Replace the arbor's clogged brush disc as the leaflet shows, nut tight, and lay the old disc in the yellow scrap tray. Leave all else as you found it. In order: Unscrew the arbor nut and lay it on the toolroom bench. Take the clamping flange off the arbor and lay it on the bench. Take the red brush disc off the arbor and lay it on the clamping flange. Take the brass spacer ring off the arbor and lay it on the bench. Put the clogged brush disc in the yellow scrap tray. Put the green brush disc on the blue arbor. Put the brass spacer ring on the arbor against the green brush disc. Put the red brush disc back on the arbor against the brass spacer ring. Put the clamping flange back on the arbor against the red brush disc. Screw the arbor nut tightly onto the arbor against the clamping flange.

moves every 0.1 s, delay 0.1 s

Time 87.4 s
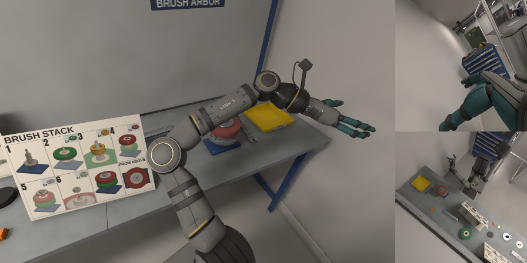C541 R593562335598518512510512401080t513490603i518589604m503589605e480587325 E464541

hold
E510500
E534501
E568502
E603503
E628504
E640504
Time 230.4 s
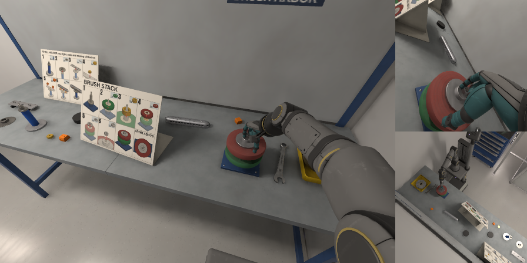C543 R546614359500600500477500597046t513498604i515578606m505536562e547549258 E516543

R519500502i497504499
R516500494i497500500
R512500488i497497500
R505499485i498495501
R499500485i500494502
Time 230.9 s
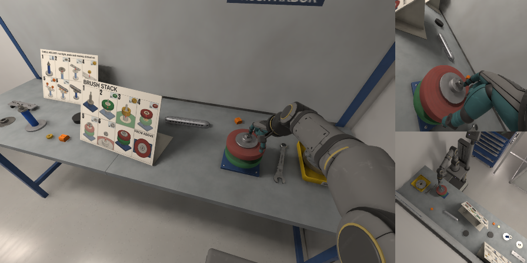C543 R552614358500600500477500597050t513498604i510585604m505536562e548550259 E516543

R492499489i502494502
R487500493
R484500500i504496501
R485500506
R491500512i503501500
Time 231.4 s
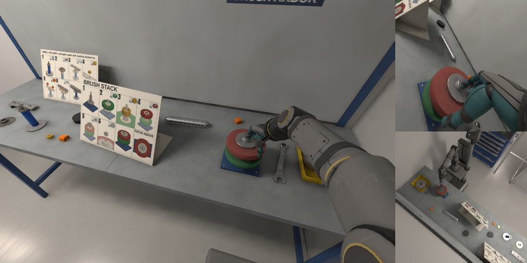C543 R548614355500600500478500597046t513498604i512577606m505536562e546549254 E516543

R497500515i501503499
R504500515i500507499
R510500514i499509499
R516499508i498508499
R519500502i497506498
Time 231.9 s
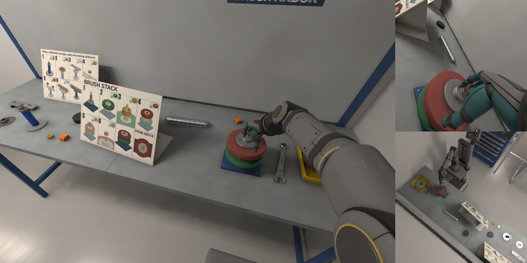C543 R547614360500600500477500597048t513498604i516581606m505536562e548550259 E516543

R517499494i498501499
R512500489i497498500
R505499486i497495501
R499500485i498492502
R493499487i500491502
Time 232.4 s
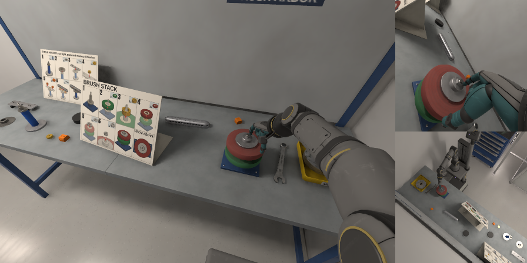C543 R551614357500600500478500597050t513498604i510587603m505536562e547549256 E516543

R488500492i502491502
R485500499i504494502
R485501506
R491500512i502501500
R497500515i501503499
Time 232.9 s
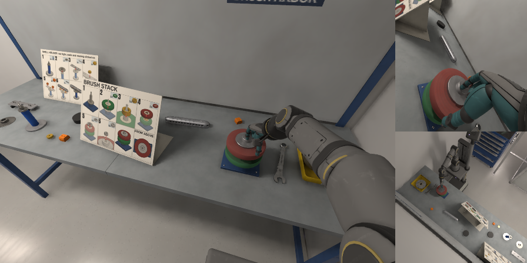C543 R547614356500600500477500597045t513498604i513575606m505536562e546549255 E516543

R503500520i500507499
R506500524i499511499
R506499527i498511498
R503499526i498507498
R499499517i499500500
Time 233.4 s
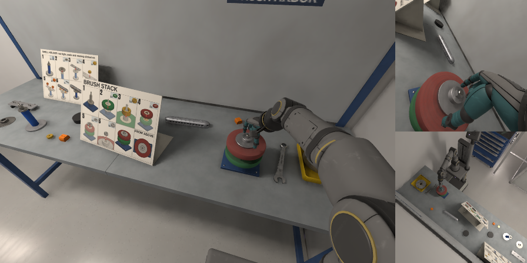C543 R547614365500600500477500597048t513498604i513583605m505536562e548550262 E516543

R499499509
Ri500497501
hold
Ri500499500
R501500500500498500500t500504500i500497500
R501500500500485500500t500509500i500492500
R501500500500471500500t500513500i500488500
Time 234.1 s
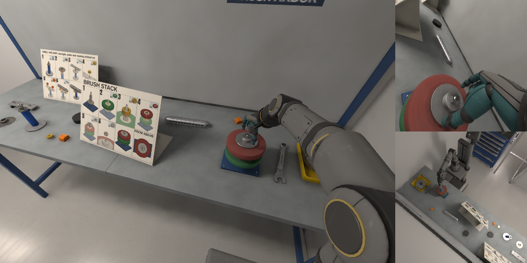C543 R546613368500600500477500597046t513499604i513580605m505536562e549552266 E516543

R501500500500460500500t500512500i500489500
R501500500500457500500t500511500i500489500
R501500500500456501500t500509500i500488500
R501500500500456501500t500508500i500488500
R501500500500456501500t500508500i500487500
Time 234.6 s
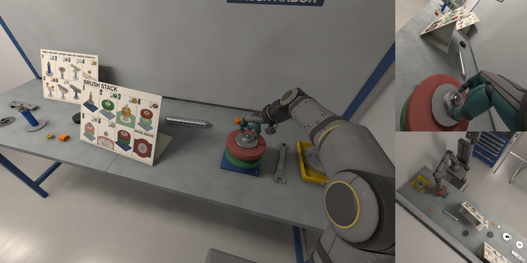C543 R546613368501600500431501573021t513516604i513563606m505536562e555555274 E516543

R501501500500457500500t500510500i500494500
R501501500500461500500t500503500i500497499
R502501500500467500500t501506498i502490496m500500499
R501500500500479500500t502518492i504476489m500500497
Rt504530484i507466480
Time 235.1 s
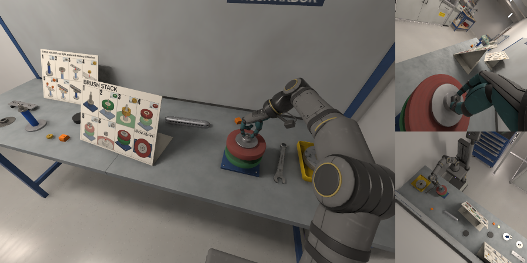C543 R546614368500600501402500520007t513525604i513554605m506537562e562565288 E516543

R501500499499499500500t503530484i506466480m500500497
R501499498500502500500t504531484i505465479m500500497
R501499499500503500500
R502499500500503500500i507466480m500500497
R502499500500503500500t506532483
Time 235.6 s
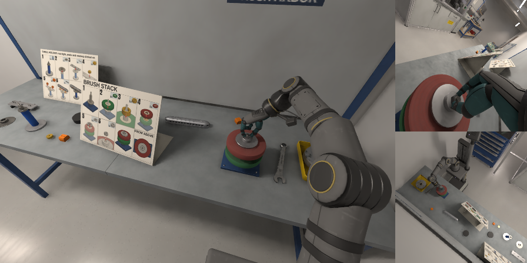C543 R546614368500600500401500512005t512526603i514551605m506537557e562567290 E516543

R502499500500506500500
R502499500500519500500m500500498
R502499500500533500500
R502499500500544500500t506531484i507467480m500501498
R502499500500549500500
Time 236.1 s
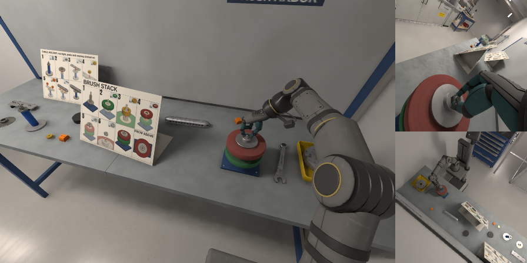C543 R546614368500600500405500530005t512527603i513551605m506537554e561563286 E516543

R502499500500550500500
R502499499500548500500t506530484i507468481
R502499499501534500500
hold
hold
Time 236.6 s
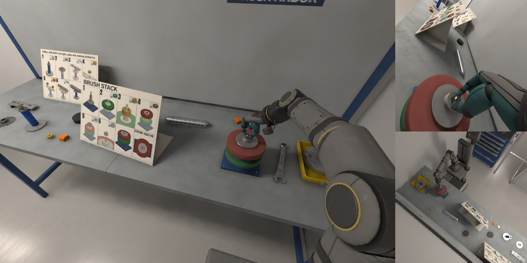C543 R546614368500600500444500583005t510527603i513551605m506538553e553554271 E516543

hold
Rt510530485
R503499500500503500500
R502499500500512500500
R502499500500524500500
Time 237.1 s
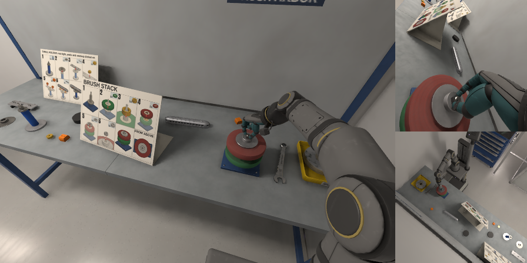C543 R546614368500600500448499586005t511527603i513551605m506538553e553553270 E516543

R502499499500532500500
R502499499500535500500
R502500499500536500500
R503499499500534500500
R503499499500525500500
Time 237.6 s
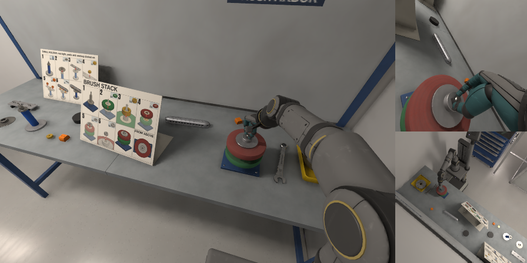C543 R546614368500600500487500599005t509527603i514551605m506538553e549551266 E516543

Rt514530485i506468482
hold
hold
Rt517529485i506470482
R501499500500500500500t517528486i505470483
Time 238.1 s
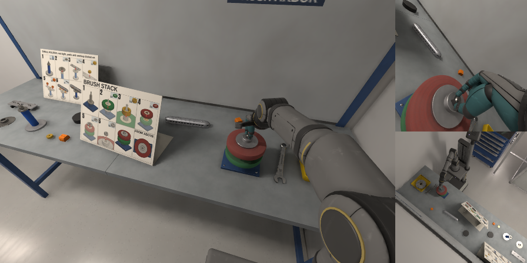C543 R546614368500600500508500600004t506527602i515551605m506538553e547551265 E516543

Rt518528486
hold
R502500499t518529485
Rt513526488i504474486
Rt507511497i501488496
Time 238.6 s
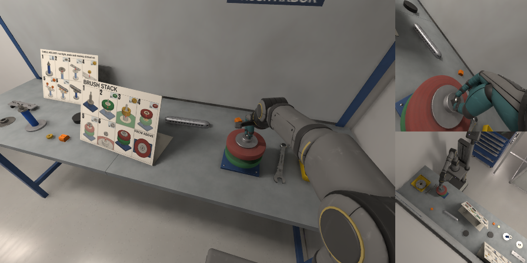C543 R546614368500600500507500600005t507527603i514551605m506538553e547551265 E516543

R504500499500500500500t500499500i500501500
Rt500499500
R504500499500499500500t501498500i500501500
R503500499500498500500t501498500i500501500
Rt501495500i500503499
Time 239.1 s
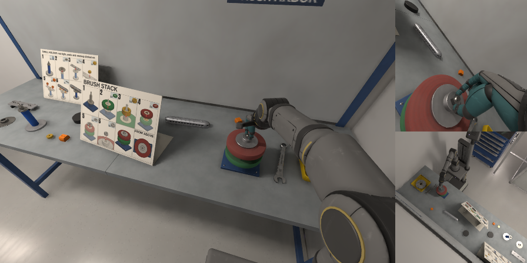C543 R546614368500600500505500600009t507524603i515555606m506538553e547551265 E516543

R502497499500498500500t503490501i499510499m500499504
R502493499500498500500t504486501i498517499m500500505
R503483499500498501500t504483501i498520500m500500505
R506473497500499503500i499512500m500500505
R513468493500501509500m500499504
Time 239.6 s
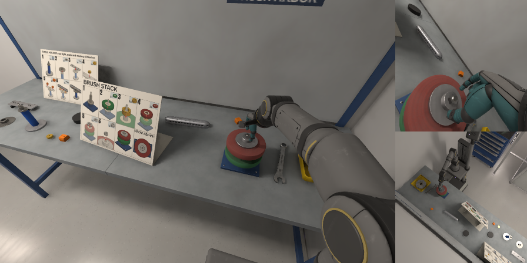C543 R547611368499600500503500600035t511508604i513574605m506537558e547551264 E516543

R521468488500502517500t501497500m500499503
R528472484499503524500
R532473482499503529500
R533474481499503531500
R533474482500502531500
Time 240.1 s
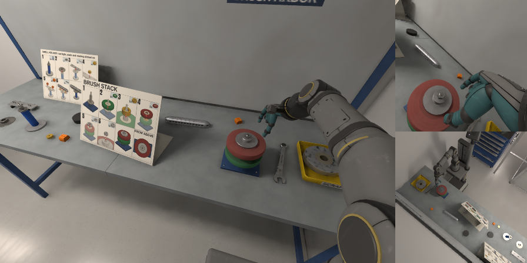C543 R556598362471596500506502600040t512503604i513576605m506536562e549550260 E516543

R525481486500502523500
hold
hold
hold
hold
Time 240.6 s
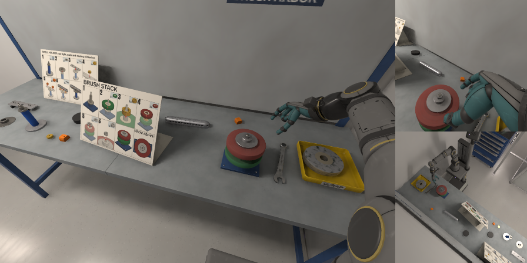C543 R562591357448585501508504600040t512503604i513576605m506536562e552550261 E516543

hold
hold
hold
hold
hold
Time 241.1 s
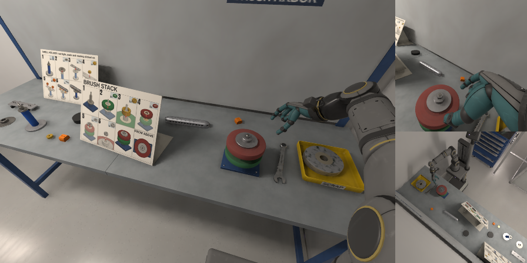C543 R562592357448585501508504600040t512503604i513576605m506536562e552550261 E516543

hold
